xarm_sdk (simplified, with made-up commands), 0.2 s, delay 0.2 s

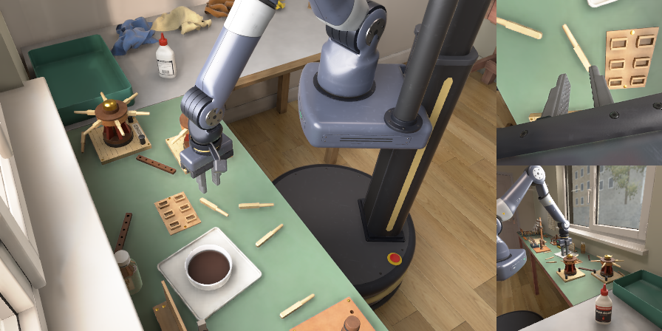R 399 290 74, 0 0 -100, 74 67 0, 28. Base. Camera 302 968 833, 1 -70 -72, -100 -2 1
arm.set_servo_cartesian([398.9, 290.4, 74.5, 180.0, 0.1, 131.9])
arm.set_gripper_position(216)
base.move(0.0, 0.0, 0.0)

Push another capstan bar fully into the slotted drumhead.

arm.set_servo_cartesian([391.8, 304.1, 48.3, 179.8, -0.1, 144.2])
base.move(0.0, 0.1, 0.0)
